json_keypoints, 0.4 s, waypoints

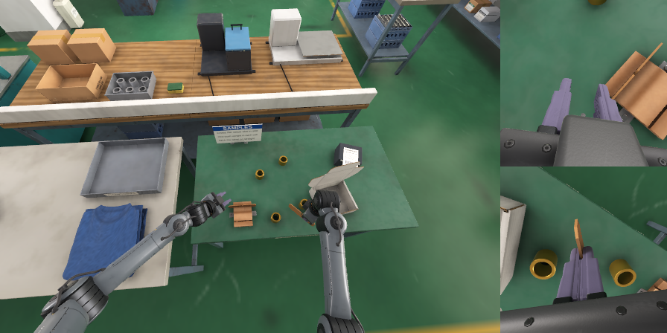R 397 -247 913, -7 6 -100, -72 69 9, 2. L 494 118 885, 55 -40 -74, -76 -60 -24, 32. Base. Head 0 63. Camera 223 0 1745, 45 0 -89, 0 -100 0
{"right": {"points": [404.7, -254.4, 1032.1, 404.5, -254.6, 911.6, 388.8, -239.4, 913.6]}, "left": {"points": [428.0, 165.5, 973.3, 473.9, 102.1, 878.8, 513.2, 133.3, 891.0]}, "base": [0.0, 0.0, 0.000], "head": [0.000, 1.099]}

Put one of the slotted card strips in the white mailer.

{"right": {"points": [440.1, -365.3, 1036.0, 446.6, -368.8, 915.8, 438.3, -350.6, 916.5]}, "left": {"points": [446.7, 188.9, 970.7, 450.9, 107.0, 879.4, 500.4, 120.6, 884.1]}, "base": [0.0, -0.3, 0.000], "head": [-0.001, 1.099]}
